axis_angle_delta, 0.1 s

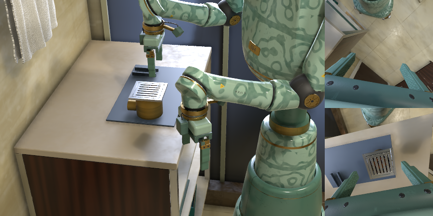R 334 -296 197, 0 0 -100, 53 85 0, 104. L 387 142 164, 0 0 -100, 0 100 0, 110. Base. Camera 837 1184 1048, -28 -79 -55, -93 36 -4

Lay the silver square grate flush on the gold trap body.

done
